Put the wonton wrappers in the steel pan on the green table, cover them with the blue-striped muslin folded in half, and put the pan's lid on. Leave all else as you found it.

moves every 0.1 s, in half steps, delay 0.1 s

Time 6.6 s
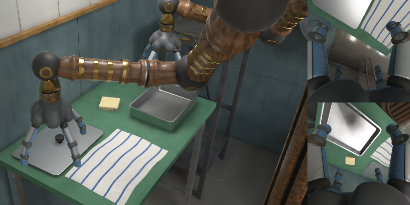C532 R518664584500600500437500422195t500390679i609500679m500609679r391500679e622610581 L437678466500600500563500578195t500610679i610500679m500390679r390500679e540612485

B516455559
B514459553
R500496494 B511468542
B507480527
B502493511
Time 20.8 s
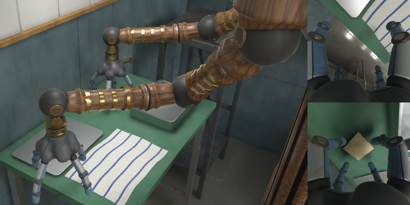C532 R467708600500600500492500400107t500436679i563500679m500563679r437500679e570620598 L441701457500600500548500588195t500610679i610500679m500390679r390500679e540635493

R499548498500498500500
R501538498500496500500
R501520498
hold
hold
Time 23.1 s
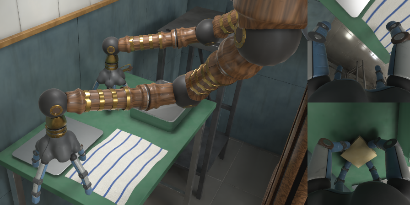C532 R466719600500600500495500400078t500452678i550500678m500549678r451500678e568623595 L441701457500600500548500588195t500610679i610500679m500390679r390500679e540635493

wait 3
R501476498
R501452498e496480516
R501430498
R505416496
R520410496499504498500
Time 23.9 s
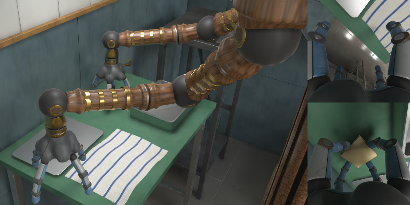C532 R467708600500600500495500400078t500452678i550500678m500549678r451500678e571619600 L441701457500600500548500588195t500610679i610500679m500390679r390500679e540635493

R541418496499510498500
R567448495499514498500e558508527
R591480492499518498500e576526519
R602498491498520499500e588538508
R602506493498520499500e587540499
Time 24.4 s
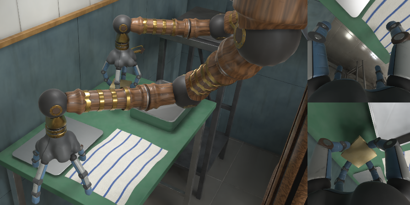C532 R480694600499600501485501401078t500452678i550500678m500549678r451500678e585622606 L441701457500600500548500588195t500610679i610500679m500390679r390500679e540635493

R600508492499520498500e585538492
R600508492499520496500e585538485
R600510492499520496500e586536481
R600514492499520498500e587534477
R594514493499520498500e580528475
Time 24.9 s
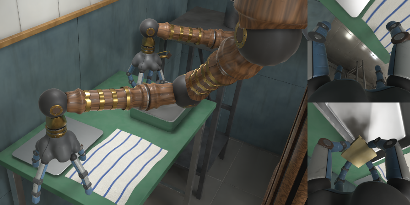C532 R508696599499600500466500406078t500452678i550500678m500549678r451500678e612633603 L441701457500600500548500588195t500610679i610500679m500390679r390500679e539635493

R585512492499518496500
R565510494499514496500
R543508496499508498500
R522504496499504498500
R507500496
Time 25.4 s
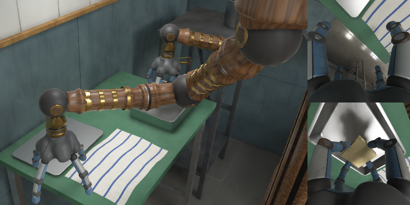C532 R528699598499600500453500412078t500452678i550500678m500550678r451500678e632639597 L442701457500600500548500588195t500610679i610500679m500390679r390500679e539635493

hold
R501498498
hold
hold
hold
R503498497
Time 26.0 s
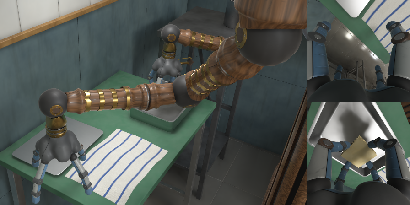C532 R528700598500600500452500412078t500452678i550500678m500549678r451500678e632639597 L441701457500600500548500588195t500610679i610500679m500390679r390500679e539635493

hold
R501498498
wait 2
R499522498
R499548498
R499562498
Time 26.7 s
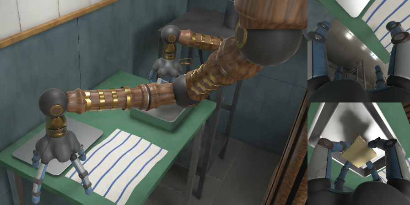C532 R528704598500600500452500412078t500452678i550500678m500550678r451500678e632641595 L441701457500600500548500588195t500610679i610500679m500390679r390500679e539635493

R499564498
R501552498
R501534498
R501514498
hold
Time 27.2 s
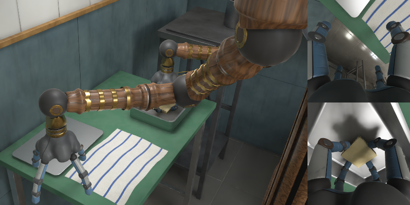C532 R528718598500600500452500412078t500452678i550500678m500549678r451500678e632643592 L441701457500600500548500588195t500610679i610500679m500390679r390500679e539635493

hold
hold
hold
R499496498
hold
hold
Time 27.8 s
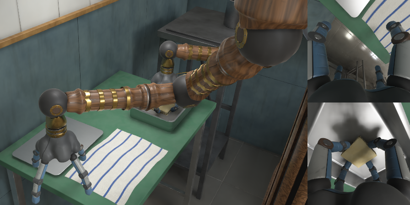C532 R528718598500600500452500412078t500452678i550500678m500550678r451500678e632643592 L441701457500600500548500588195t500610679i610500679m500390679r390500679e539635493

hold
R501498498t500512496i481499494m500481494r519499494
Rt500499500i499500500m500499500r501500500
Ri501500500m500501500r499500500
Rt500499500i501500500m500501500r499500500
Ri501500500m500501500r499500500
Rt500499500i502500500m500501500r498500500
Rt500492500i509500500m500508500r491500500
Rt500486500i512500500m500513500r488500500
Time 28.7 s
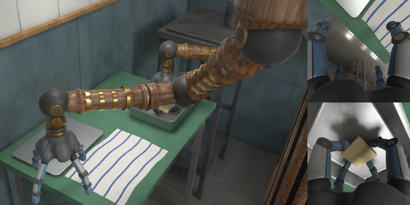C532 R528718598500600500452500412087t500447679i554500679m500554679r447500679e632643592 L441701457500600500548500588195t500610679i610500679m500390679r390500679e539635493

Rt500490500i508500500m500510500r491500500
Rt500496500m500504500
hold
hold
R499486498
R499464498
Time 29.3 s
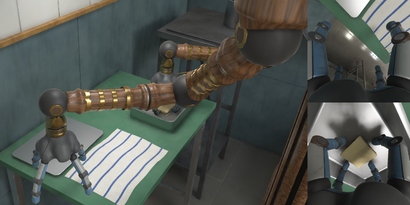C532 R528718598500600500452500412108t500436679i564500679m500564679r437500679e632643592 L441701457500600500548500588195t500610679i610500679m500390679r390500679e539635493

R501438496
R501416496
R501412498
R502424499
R501450498
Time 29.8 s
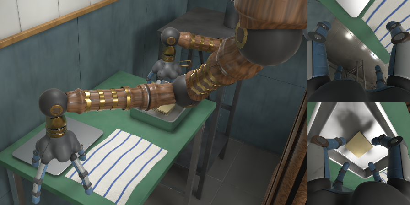C532 R528699598500600501452500412108t500436679i564500679m500564679r436500679e632639597 L441701457500600500548500588195t500610679i610500679m500390679r390500679e539635493

R501478498
hold
R501498498
hold
Rt500498501i505500501m500502501r495500501
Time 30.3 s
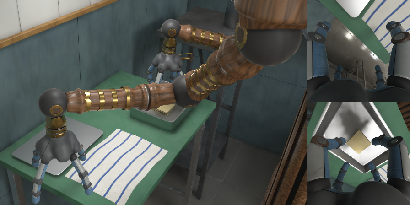C532 R528694598500600500452500412108t500436679i564500679m500564679r436500679e631638598 L441701457500600500548500588195t500610679i610500679m500390679r390500679e539635493

Rt500487503i522500502m500513503r481500502
Rt500470503i547500499m500529503r445500495
Rt500463500i564500486m500535500r430500482
Rt500471497i550500482m500532497r449500482
Rt500485497i533500481r473500484
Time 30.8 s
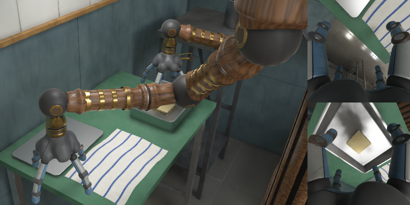C532 R528694598500600500452500412177t500400682i622500674m500597682r373500671e631638598 L441701457500600500548500588195t500610679i610500679m500390679r390500679e539635493

Rt500493498i517500487r487500490
Rm500502499
Rt500499500
hold
Rt500501500 Li506500498r494500498
Li516500493r484500493
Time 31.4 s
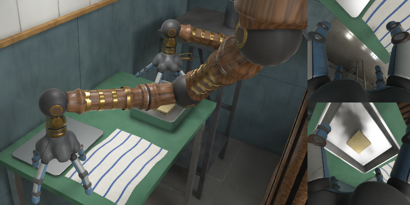C532 R528694598500600500452500412195t500390679i646500657m500609679r353500657e631638598 L441701457500600500548500588195t500610679i610500679m500390679r390500679e539635493

Li525500487r475500487
Li527500483r473500483
Li519500487r481500487
Li511500491r489500491
Li505500496
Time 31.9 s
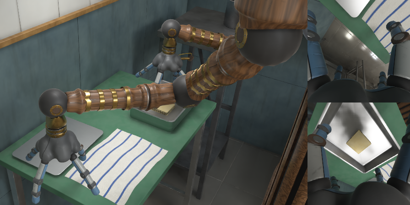C532 R528694598500600500452500412195t500390679i646500657m500610679r353500657e631638598 L441701457500600500548500588195t500610679i643500660m500390679r357500660e539635493

hold
R496498495t500503500m500497500 Lt500497500m500503500r497500497
R477500480500502500500t500509500m500492500 Lt500492500m500509500
R455502461500504500500t500512500m500488500 Lt500488500m500512500
R436504444500506500500t500510500m500489500 Lt500490500m500511500
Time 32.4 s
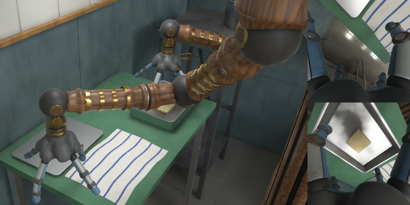C532 R525695595500600500451500413186t500397679i646500657m500603679r353500657e626639598 L442701457500600500548500588187t500603679i645500658m500397679r359500662e539635493

R425504435501506502500t500507500m500489500 L503500497t500493500m500511500
R419504428502506501500t500505500m500489500 L525500501500502500500t500495500m500511500
R419504428502506501500t500505500m500489500 L552500508500504500500t500495500m500511500
R419504428501506502500t500506500m500489500 L575500514500506500500t500494500m500511500
R419504428501506502500t500507500m500489500 L590500515500508500500t500492500m500511500
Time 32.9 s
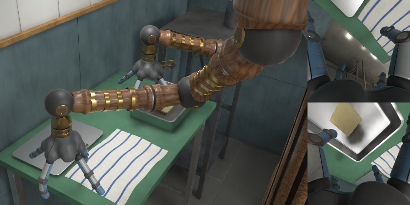C532 R505696579501600500447501415159t500408679i646500657m500587679r353500657e607641594 L447701458500600500549500587159t500592679i645500658m500413679r359500662e546636493

R419506428501506502500t500508500m500489500 L597502518500508500500t500492500m500511500
R417506429501508504500t500508500m500489500e410486478 L599504517501508498500t500492500m500512500
R417504429501508504500t500508500m500488500 L599504519501508496500t500492500m500512500
R417504429501506502500t500508500m500490500 L597502519499508496500t500492500m500510500
R417504429499506504500t500508500m500495500 L597502519499508498500t500492500m500505500
